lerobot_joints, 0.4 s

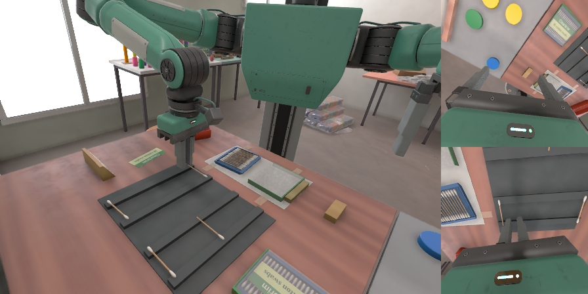R joints 104 38 -112 110 -84 75 -4, 538 -165 54, -1 -3 -100, 96 -29 0, 13. L joints 104 47 -89 97 101 -99 51, 598 258 212, 0 0 -100, 0 -100 0, 110. Torso joints 512. Camera 946 56 351, -83 -28 -49, -35 94 6
{"right_j1.pos": 104.4, "right_j2.pos": 38.3, "right_j3.pos": -112.3, "right_j4.pos": 110.0, "right_j5.pos": -84.1, "right_j6.pos": 75.3, "right_j7.pos": -4.4, "right_grip.pos": 12, "left_j1.pos": 103.6, "left_j2.pos": 47.0, "left_j3.pos": -89.4, "left_j4.pos": 97.2, "left_j5.pos": 100.5, "left_j6.pos": -99.2, "left_j7.pos": 51.1, "left_grip.pos": 100, "t1.pos": 511.8}

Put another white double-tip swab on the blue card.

{"right_j1.pos": 102.6, "right_j2.pos": 38.7, "right_j3.pos": -112.5, "right_j4.pos": 94.4, "right_j5.pos": -81.4, "right_j6.pos": 75.1, "right_j7.pos": -19.4, "right_grip.pos": 12, "left_j1.pos": 103.8, "left_j2.pos": 47.0, "left_j3.pos": -89.3, "left_j4.pos": 97.1, "left_j5.pos": 100.6, "left_j6.pos": -99.3, "left_j7.pos": 51.1, "left_grip.pos": 100, "t1.pos": 510.2}
